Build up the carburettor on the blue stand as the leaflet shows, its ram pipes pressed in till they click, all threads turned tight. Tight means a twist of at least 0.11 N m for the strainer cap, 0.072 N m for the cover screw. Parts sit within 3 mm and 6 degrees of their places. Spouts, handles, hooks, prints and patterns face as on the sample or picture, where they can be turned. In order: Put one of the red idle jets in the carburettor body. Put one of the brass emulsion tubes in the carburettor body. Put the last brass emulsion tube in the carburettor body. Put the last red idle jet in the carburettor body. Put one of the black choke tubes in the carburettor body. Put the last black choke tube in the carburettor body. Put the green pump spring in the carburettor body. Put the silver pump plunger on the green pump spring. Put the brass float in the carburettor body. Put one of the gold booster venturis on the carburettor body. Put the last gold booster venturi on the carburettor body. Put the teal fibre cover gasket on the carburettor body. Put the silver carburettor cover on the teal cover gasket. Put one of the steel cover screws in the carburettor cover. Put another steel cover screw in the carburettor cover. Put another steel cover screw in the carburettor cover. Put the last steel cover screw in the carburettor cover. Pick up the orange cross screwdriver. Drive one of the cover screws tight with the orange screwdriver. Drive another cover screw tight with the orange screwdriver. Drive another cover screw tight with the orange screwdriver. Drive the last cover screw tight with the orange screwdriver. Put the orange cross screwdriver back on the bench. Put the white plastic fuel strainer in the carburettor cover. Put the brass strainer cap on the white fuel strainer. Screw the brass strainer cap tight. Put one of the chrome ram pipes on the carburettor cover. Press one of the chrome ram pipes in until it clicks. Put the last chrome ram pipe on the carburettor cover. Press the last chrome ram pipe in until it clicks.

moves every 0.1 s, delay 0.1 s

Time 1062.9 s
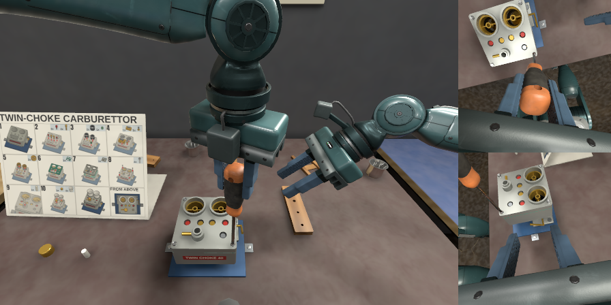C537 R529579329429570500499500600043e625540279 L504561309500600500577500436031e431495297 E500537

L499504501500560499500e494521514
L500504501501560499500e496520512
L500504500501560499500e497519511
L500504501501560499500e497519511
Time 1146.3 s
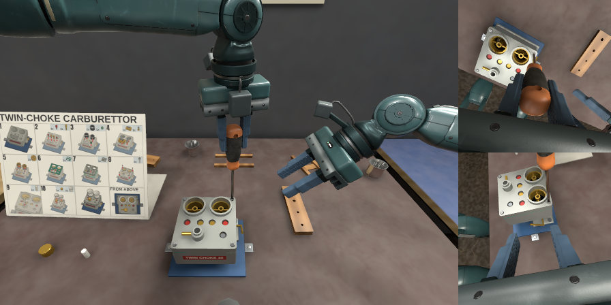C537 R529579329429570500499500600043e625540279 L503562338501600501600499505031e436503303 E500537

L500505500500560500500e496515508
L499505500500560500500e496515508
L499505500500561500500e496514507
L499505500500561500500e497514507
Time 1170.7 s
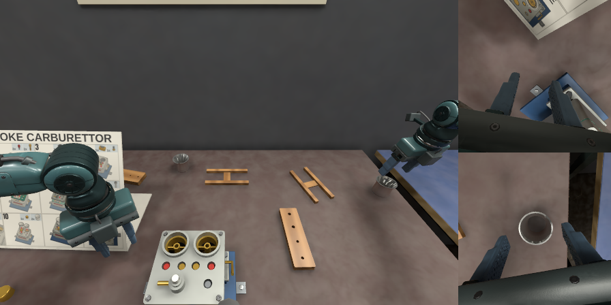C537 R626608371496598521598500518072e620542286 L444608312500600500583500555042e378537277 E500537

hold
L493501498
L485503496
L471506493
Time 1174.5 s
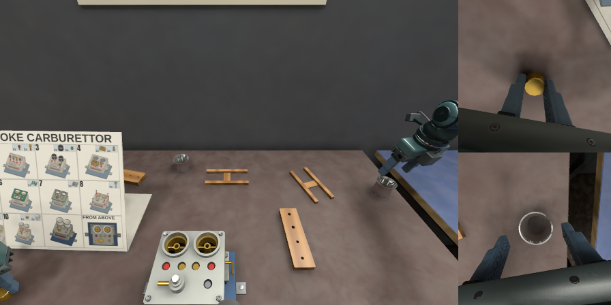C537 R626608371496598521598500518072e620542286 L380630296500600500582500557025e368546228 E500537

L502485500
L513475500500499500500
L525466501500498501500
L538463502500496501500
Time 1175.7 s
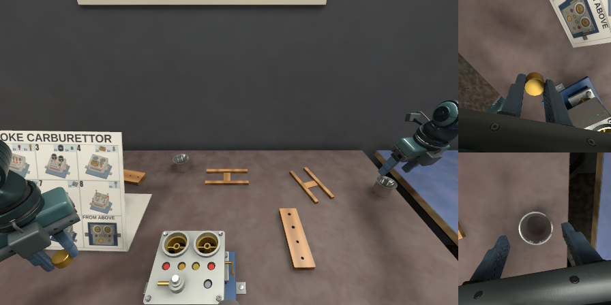C537 R626608371496598521598500518072e620542286 L434592299499600500572500569025e370538259 E500537

L558475496500496500500e528469558
L559480492e536472557
L560485490e544473555
L560494488e550477551
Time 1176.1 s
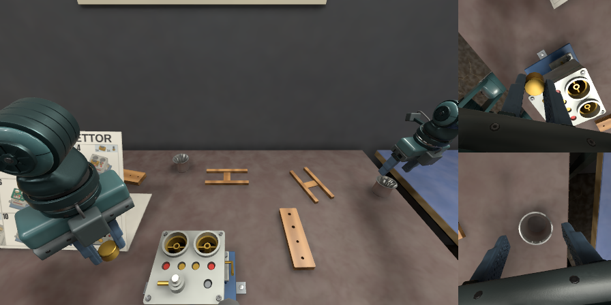C537 R626608371496598521598500518072e620542286 L460582295498600501570501571025e386524284 E500537

L557504487e553484545
L543515489e543496534
L527522493e528506523
L512520497e513509512
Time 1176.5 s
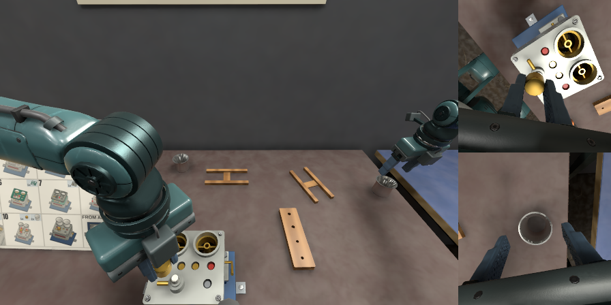C537 R626608371496598521598500518072e620542286 L478588291499600500570501571025e405521300 E500537

L504513500e504507505
L501506501500500499500e500501500
Le499499499
hold
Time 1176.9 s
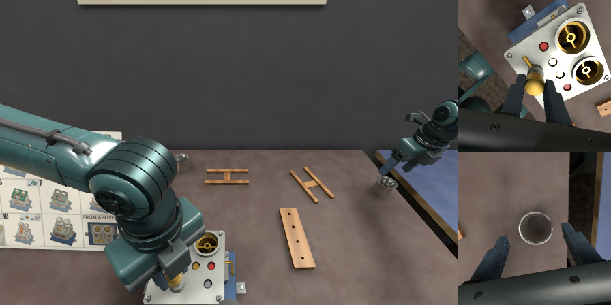C537 R626608371496598521598500518072e620542286 L479591291500600500570500571025e406522301 E500537

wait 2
L500501500
L501503501
L501504501
L500505500
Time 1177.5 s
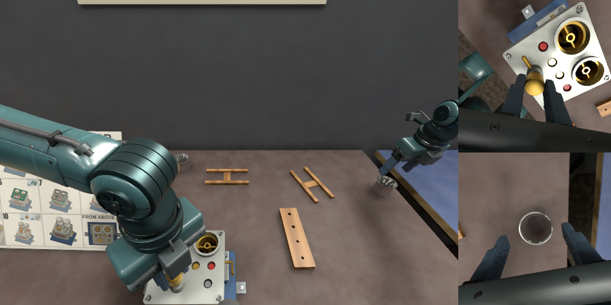C537 R626608371496598521598500518072e620542286 L480592291500600500570500571025e407523301 E500537

L500505500
L500505500
L500504500
L500504500
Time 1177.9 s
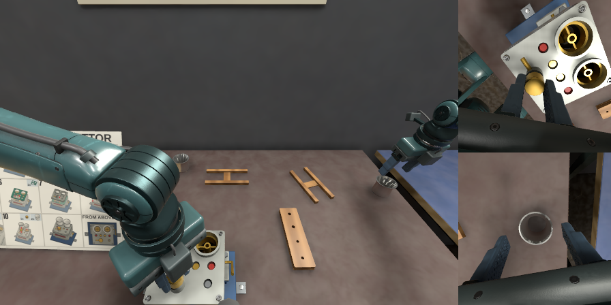C537 R626608371496598521598500518072e620542286 L479594291500600500570500571025e407524302 E500537

hold
L500500500
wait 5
L500500499500525500500
L500500499500550500500
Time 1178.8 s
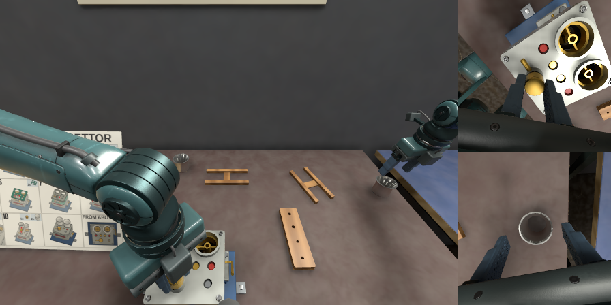C537 R626608371496598521598500518072e620542286 L479595291500600500574500568025e407525302 E500537

L500500499499557500500
L500500499500558500500e499503500
L500500499500559500500
L500500499500559500500
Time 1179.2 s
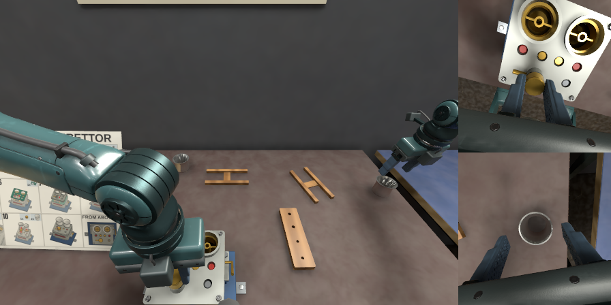C537 R626608371496598521598500518072e620542285 L479595291500600501599500487025e406527302 E500537

L500500499500559500500
L500500499500560500500e500502500
L500500499499559500500
L500500499500559500500
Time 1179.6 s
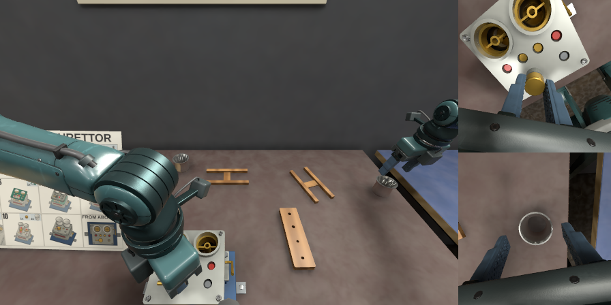C537 R626608371496598521598500518072e620542285 L479595291501600500552500414025e406529303 E500537

L500500499500559500500
L500500499500559500500
L500500499500560500500e501503501
L500500499500560500500
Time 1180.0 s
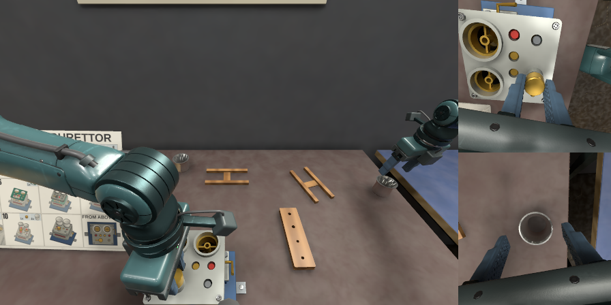C537 R626608371496598521598500518072e620542285 L479595291501600500465500406025e406532303 E500537

L500500499500558500500
L500500499500558500500e501501500
L500500499500559500500
L500500499500559500500
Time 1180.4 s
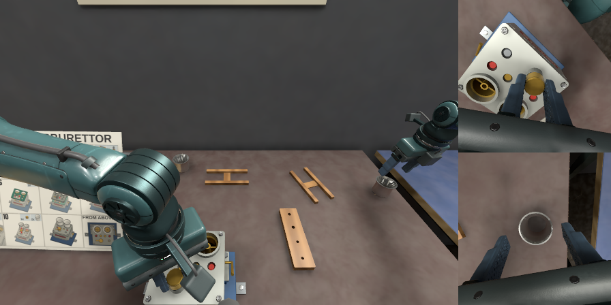C537 R626608371496598521598500518072e620542285 L479595291500600499405500469025e406533303 E500537

L500500499500559500500
L500500499500559500500e500504501
L500500500500559500500
L500500500500558500500
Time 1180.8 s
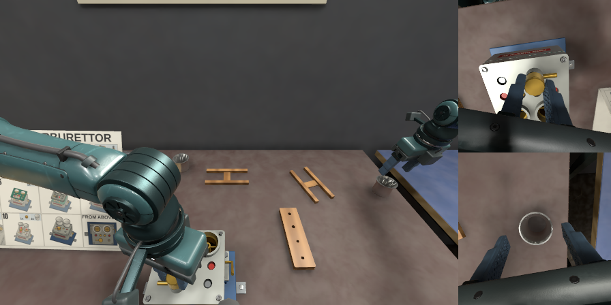C537 R626608371496598521598500518072e620542285 L479595291500600500416500555025e406535304 E500537

L500500500500555500500e500501500
L500500500500550500510
L500500499500530500509
L500500500500510500500
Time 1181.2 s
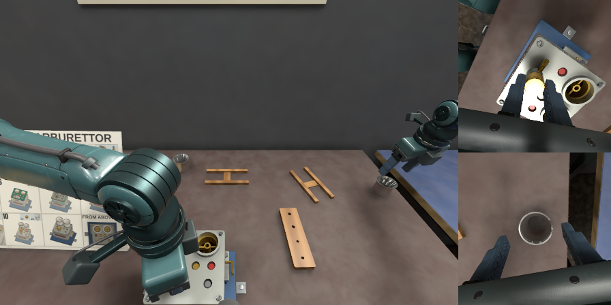C537 R626608371496598521598500518072e620542286 L479595291499600500478500598031e406536304 E500537

hold
L500500500500496500500
L500500500500475500500
L500500500500453500500
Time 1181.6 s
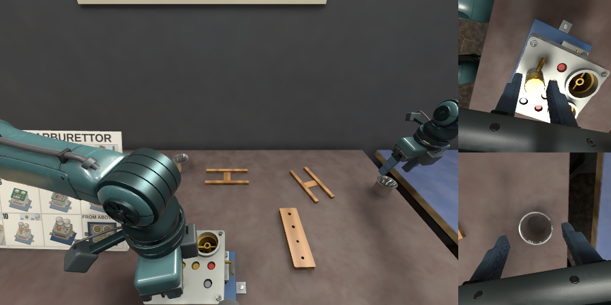C537 R626608371496598521598500518072e620542286 L479595291499600500474500597034e406536304 E500537

L500500500500443500500e500494499
L500500500500441500500
L500500500500442500500
L500500500500440500500
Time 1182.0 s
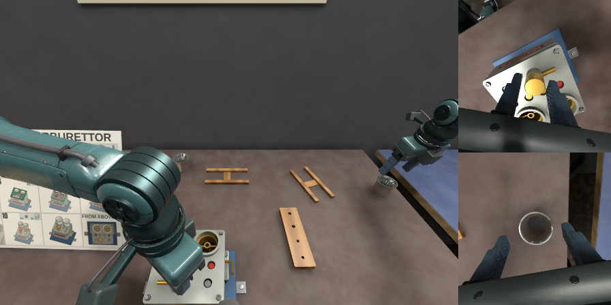C537 R626607371496598521598500518072e620542286 L479595291500600500411500545034e406534303 E500537

L500500500500440500500
L500500500500442500500e500493499
L500500500500442500500
L500500500500442500500
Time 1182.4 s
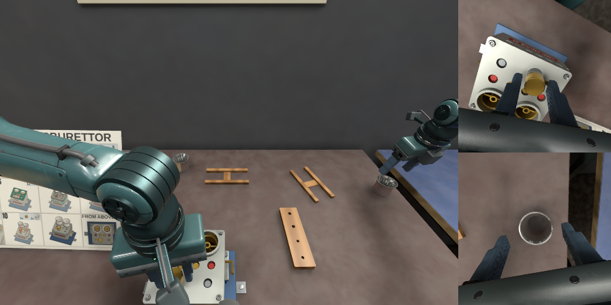C537 R626608371496598521598500518072e620542285 L479595291500600500409500457034e406532303 E500537

L500500500500441500500
L500500500500441500500
L500500500500441500500e501493499
L500500500500441500500
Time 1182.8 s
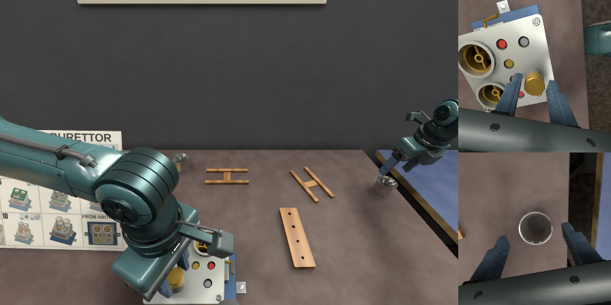C537 R626608371496598521598500518072e620542286 L479595291500600500476500403034e406531303 E500537

L500500499499441500500
L500500499499441500500
L500500501500441500500
L500500501500442500500e501493499
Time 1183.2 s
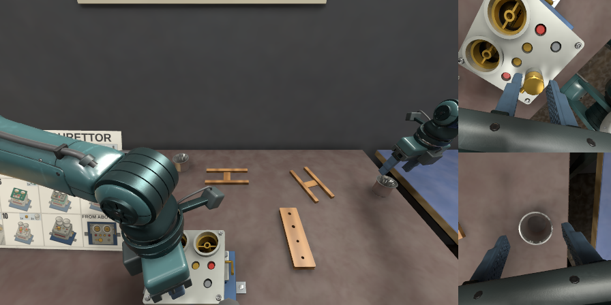C537 R626608371496598521598500518072e620542286 L479595291501600500562499421034e406529303 E500537

L500500500500441500500
L500500499500441500500
L500500500500441500500
L500500500500443500500e502492499
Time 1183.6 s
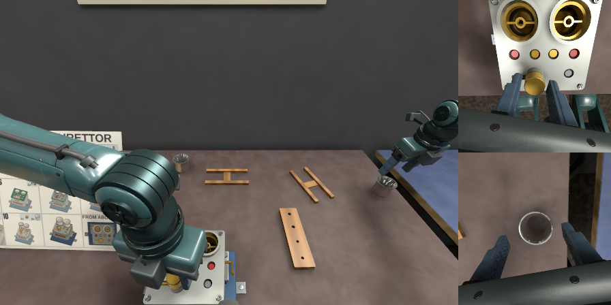C537 R626608371496598521598500518072e620542286 L479595291500600500600500499034e406527302 E500537

L500500500500449500500
L500500500500459500466
L500500500500476500500
hold
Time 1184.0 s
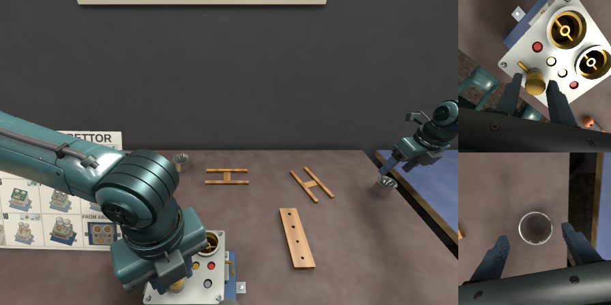C537 R626608371496598521598500518072e620542286 L479595291500600500578500563027e407525302 E500537

hold
hold
hold
L500500500500525500500
L500500500500550500500
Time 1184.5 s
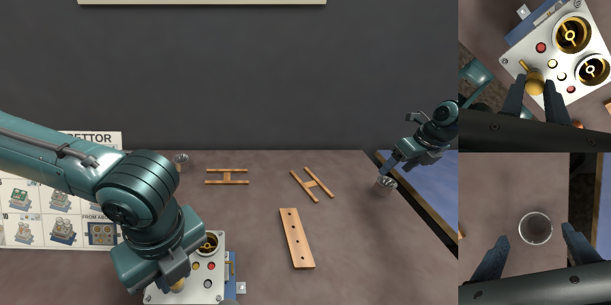C537 R626608371496598521598500518072e620542286 L479595291500600500579500561026e406526302 E500537

L500500500500557500500
L500500500500558500500e500503500
L500500500500559500500
L500500500500559500500
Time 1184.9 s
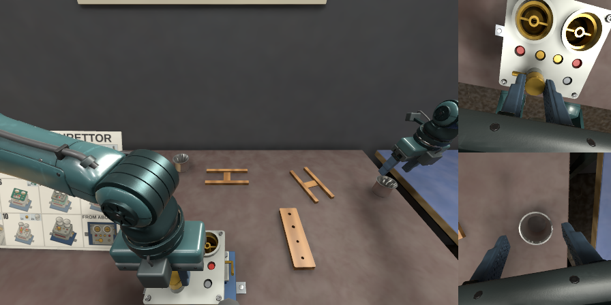C537 R626608371496598521598500518072e620542286 L479595291500600500598500478026e406528302 E500537

L500500500500559500500
L500500500500558500500e500501500
L500500500500558500500
L500500499500559500500
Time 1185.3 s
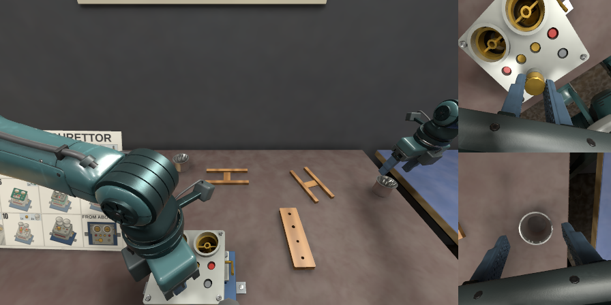C537 R626608371496598521598500518072e620542286 L479595291500600500544500410026e406530303 E500537

L500500499500559500500
L500500499500559500500
L500500499500559500500e501503501
L500500499500559500500
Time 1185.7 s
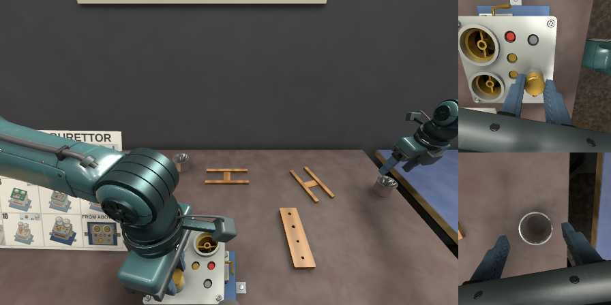C537 R626608371496598521598500518072e620542285 L479595291500600500457500410026e406532303 E500537

L500500499500559500500
L500500499500559500500e501501500
L500500499500559500500
L500500499499560500500
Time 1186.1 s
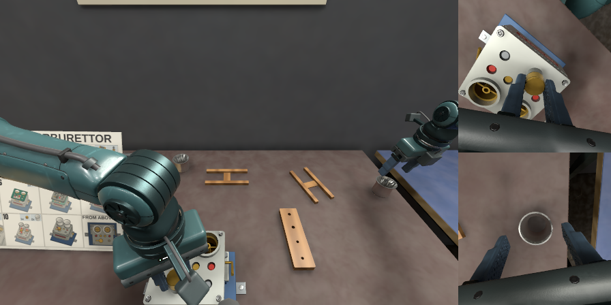C537 R626608371496598521598500518072e620542285 L479595291500600500403500477026e406533303 E500537

L500500499499558500500
L500500499500559500500e500503501
L500500499500560500500
L499500499500558500500
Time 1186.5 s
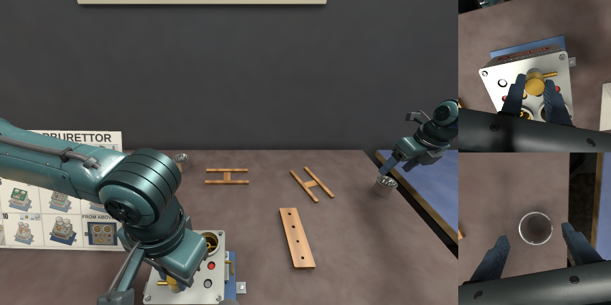C537 R626608371496598521598500518072e620542285 L479596291499600500422500562026e406535304 E500537

L499500499500550500500
L499500499499541500510e499499499
L499500499499523500508
L500499500500508500500
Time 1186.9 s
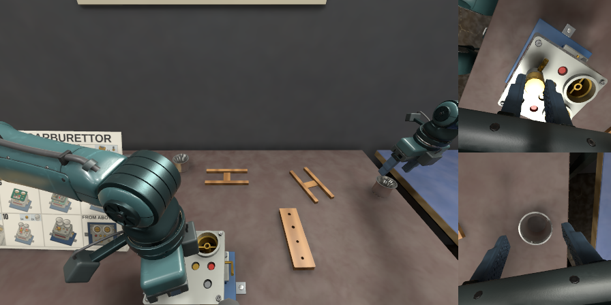C537 R626608371496598521598500518072e620542286 L479595291499600499479500598033e406535304 E500537

hold
L500500500500496500500
L500500500500474500500
L500500500500452500500
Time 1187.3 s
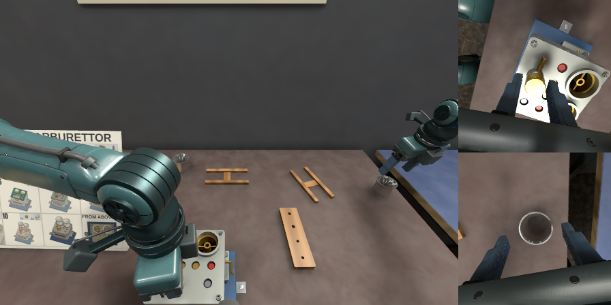C537 R626608371496598521598500518072e620542286 L479595291499600500475500597034e406535304 E500537

L500500500500443500500
L500500500500441500500
L500500500500442501500e501493500
L500500500500441501500
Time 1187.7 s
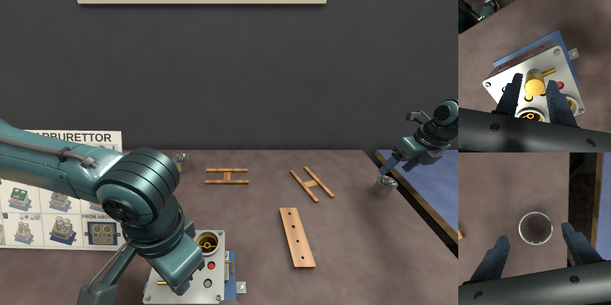C537 R626608371496598521598500518072e620542286 L479595291500600499410500544034e406534303 E500537

L500500500500441500500
L500500500500442500500
L500500500500441500500
L500500500500441500500e501495499
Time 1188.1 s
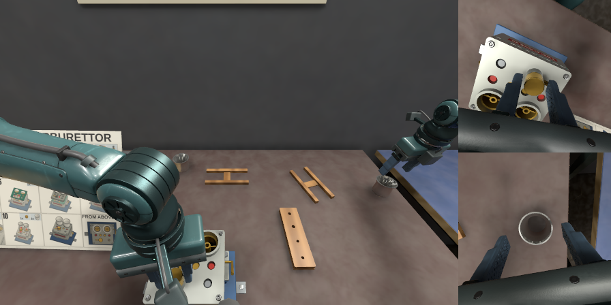C537 R626608371496598521598500518072e620542286 L479595291500600499409500458034e405533303 E500537

L500500500500441501500
L500500500500441501500
L500500500500441500500
L500500500500440500500e500494499
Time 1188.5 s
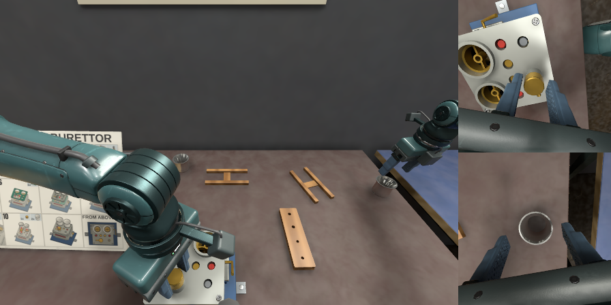C537 R626608371496598521598500518072e620542286 L479595291500600499477499403034e406532303 E500537

L500500500500441500500
L500500500500441500500
L499501500500441500500
L500500500500441500500e501494499
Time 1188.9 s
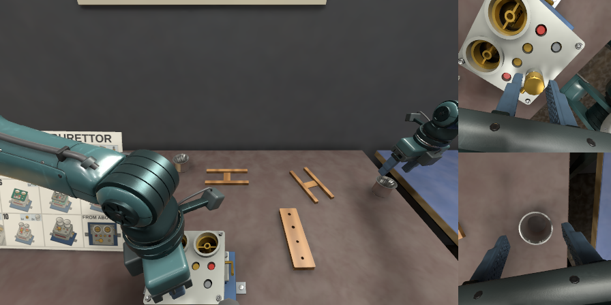C537 R626608371496598521598500518072e620542286 L479596291500600500562500421034e406530303 E500537

L500500500500441500500
L500500500500442500500
L500500500500441500500e502495500
L500500500500442500500
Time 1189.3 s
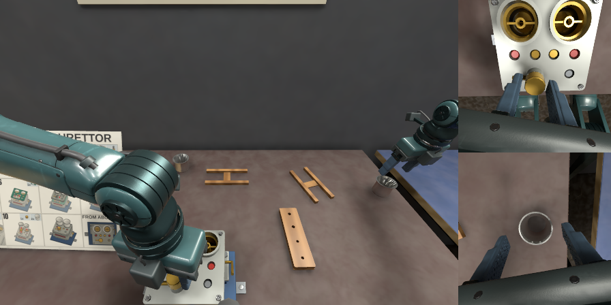C537 R626608371496598521598500518072e620542286 L479595291500600500600500499034e406528303 E500537

L500500500500449500500
L500500500500460500466
L500500500500477500500e502495499
L500500499500492500500
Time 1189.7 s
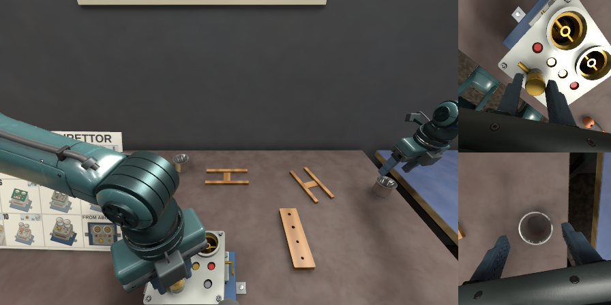C537 R626608371496598521598500518072e620542286 L479596291500600500578500563027e407526302 E500537

hold
hold
hold
L499500499500525500500
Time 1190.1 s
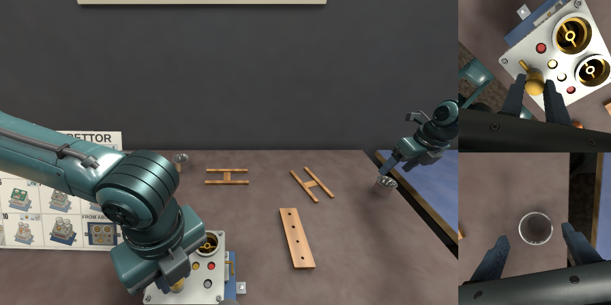C537 R626608371496598521598500518072e620542285 L479595291500600500576500565026e407526302 E500537

L500500499500550500500
L500500499500559500500
L500500499500560500500e499503500
L500500499500561500500
